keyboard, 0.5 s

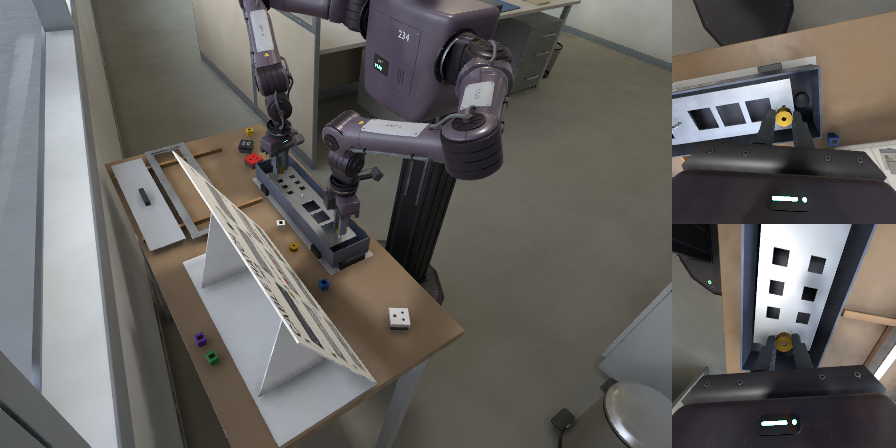R -125 769 1057, -1 100 0, -66 0 -75, 22. L 56 745 783, 0 100 0, 32 0 -95, 23. Base. Camera 830, 4 69 73, 100 -6 0

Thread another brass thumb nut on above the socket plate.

R> x22 L> f17 x23
